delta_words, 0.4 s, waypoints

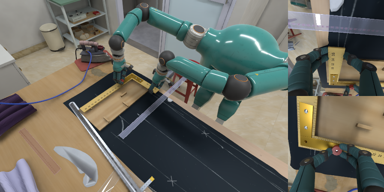R -132 629 682, 0 100 -1, -42 -1 -91, 15, tips 0 -16 145, 12 16 146, -12 16 146. L 58 646 624, -18 97 14, -65 -1 -76, 35, tips 0 26 145, 12 -25 146, -12 -26 146. Base. Camera 672, 0 75 66, 100 0 0

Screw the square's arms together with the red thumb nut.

R right 1 up 1 near 1 cw 53 close 15t500511496i500492497m500492497 L up 1 close 15t500488496i500510497m500510497 B500500500
